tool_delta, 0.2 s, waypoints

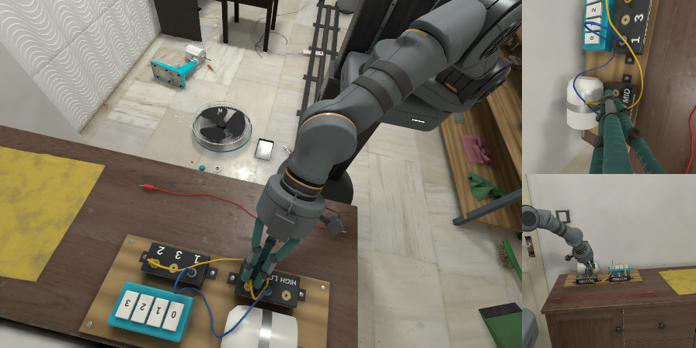R 30 494 72, -30 79 -53, -61 27 74, 14. Camera 594, 8 85 51, 100 -9 0

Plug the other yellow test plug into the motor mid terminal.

R493502505500500500493
